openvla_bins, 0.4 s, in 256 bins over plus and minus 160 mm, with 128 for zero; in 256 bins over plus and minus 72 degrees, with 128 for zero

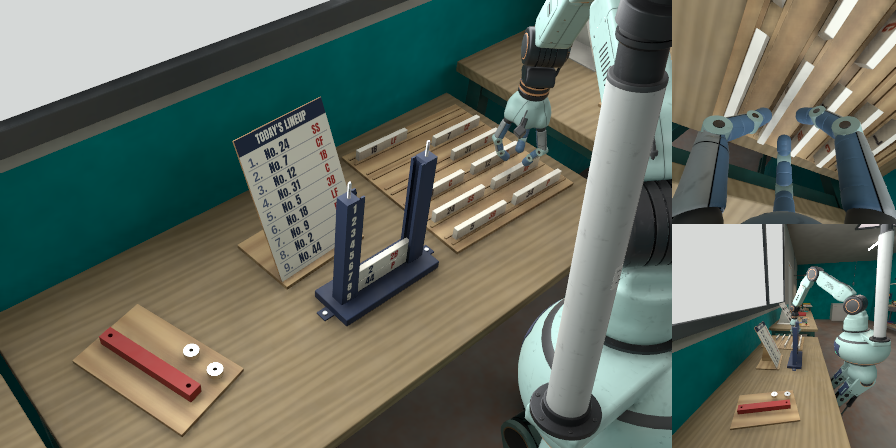R 382 -148 1582, -4 73 68, -61 -56 56, 33, tips 0 -25 146, 21 12 147, -21 12 146. Base. Camera 1036, 3 -72 -69

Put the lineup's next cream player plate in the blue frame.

128 130 130 128 128 128 59 128 128 128 128 128 128 128 128 128 128 128 128
